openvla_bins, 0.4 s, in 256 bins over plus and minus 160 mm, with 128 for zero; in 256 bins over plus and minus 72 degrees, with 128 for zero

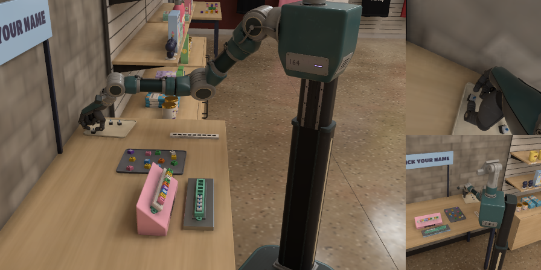R -427 -15 1648, -1 91 41, -96 -13 25, 10, tips 18 29 107, 17 65 108, 6 43 74, -10 40 66, -21 39 60. Base. Camera 678, 2 -91 -41

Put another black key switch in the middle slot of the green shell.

128 131 129 128 128 128 22 128 130 128 128 127 128 128 128 128 128 128 128 128 128 128 128 128 128
